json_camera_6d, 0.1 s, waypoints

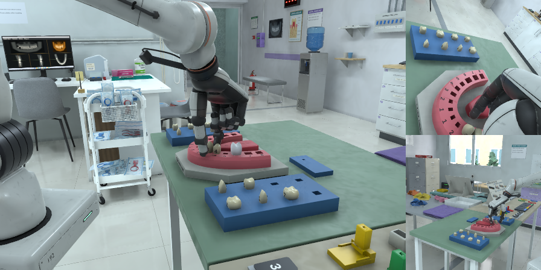R 19 22 736, -1 96 26, 50 -22 84, 27, tips 21 33 176, 21 99 178, 9 63 97, -14 60 86, -31 55 80. Base. Camera 301, -2 -96 -28
{"arm": {"position": [0.019, 0.022, 0.736], "rotation": [-0.865, -0.144, 0.481, 0.502, -0.222, 0.836], "gripper": 0.027, "thumb": [0.021, 0.033, 0.176], "index": [0.021, 0.099, 0.178], "middle": [0.009, 0.063, 0.097], "ring": [-0.014, 0.060, 0.086], "little": [-0.031, 0.055, 0.080]}, "base": [0.000, 0.000, 0.000]}

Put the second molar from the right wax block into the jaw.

{"arm": {"position": [0.019, 0.021, 0.736], "rotation": [-0.865, -0.143, 0.481, 0.502, -0.223, 0.836], "gripper": 0.028, "thumb": [0.021, 0.033, 0.176], "index": [0.021, 0.100, 0.178], "middle": [0.009, 0.062, 0.103], "ring": [-0.014, 0.057, 0.092], "little": [-0.030, 0.056, 0.083]}, "base": [0.001, 0.001, 0.000]}
